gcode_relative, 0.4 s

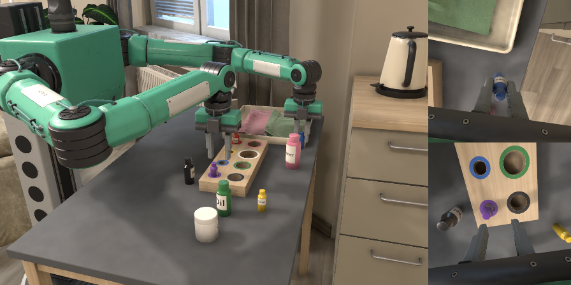R 577 -129 906, 0 -1 -100, 100 0 0, 36. L 764 144 856, 0 0 -100, 100 0 0, 20. Base. Camera 863 -1016 1355, -29 87 -41, 95 31 -4

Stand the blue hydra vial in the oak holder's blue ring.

T1 G91 G1 X41.7 Y-23.6 Z6.9 A0.5 B0.1 C0.0 S39.8
T2 G91 G1 X-10.6 Y-1.6 Z29.4 A0.0 B0.0 C0.0 S15.5
